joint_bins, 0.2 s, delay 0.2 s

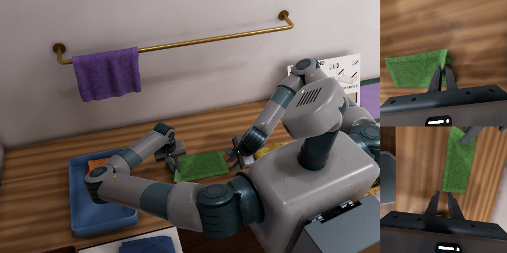R joints 83 21 -117 133 -136 79 42, 444 -47 903, 33 8 -94, 93 -19 31, 26. L joints 62 38 -86 98 72 -73 48, 568 160 830, -3 -16 -99, 21 97 -16, 12. Torso joints 808. Base. Camera -296 489 2099, 62 -29 -73, -42 -91 0

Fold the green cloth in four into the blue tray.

128 128 128 128 128 128 128 53 138 130 129 137 136 119 134 15 128 128 128 128
